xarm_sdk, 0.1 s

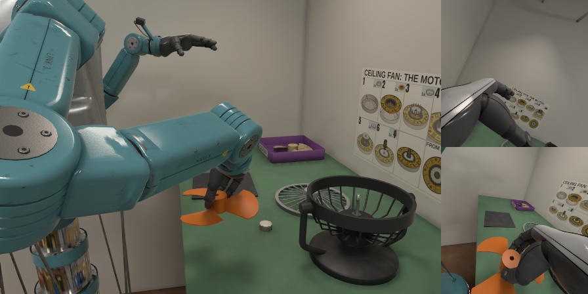R 273 -288 146, -18 39 -90, 91 41 0, 36, tips 15 21 124, 24 71 125, 6 72 125. L 460 97 431, 10 -96 -26, -98 -5 -19, 96, tips 15 12 123, 21 -106 124, 4 -106 125. Base. Camera -36 -783 431, 52 80 -30, 83 -55 -2
right.set_servo_cartesian([273.3, -288.2, 146.2, 179.9, -25.6, 114.1])
right.set_gripper_position(316)
right.move_thumb(14.9, 20.6, 124.2)
right.move_index(23.9, 70.9, 125.1)
right.move_middle(6.1, 71.7, 125.3)
left.set_servo_cartesian([460.4, 96.9, 430.8, -143.8, -71.1, -121.9])
left.set_gripper_position(850)
left.move_thumb(15.1, 11.9, 123.1)
left.move_index(21.2, -105.6, 124.3)
left.move_middle(4.1, -106.2, 125.3)
base.move(0.0, 0.0, 0.0)

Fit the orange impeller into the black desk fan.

right.set_servo_cartesian([290.5, -299.8, 166.2, 179.9, -25.6, 105.1])
right.set_gripper_position(188)
right.move_thumb(15.0, 26.7, 123.5)
right.move_index(23.0, 68.0, 124.3)
right.move_middle(6.1, 68.7, 124.3)
left.set_servo_cartesian([460.2, 96.9, 430.8, -143.8, -71.0, -121.9])
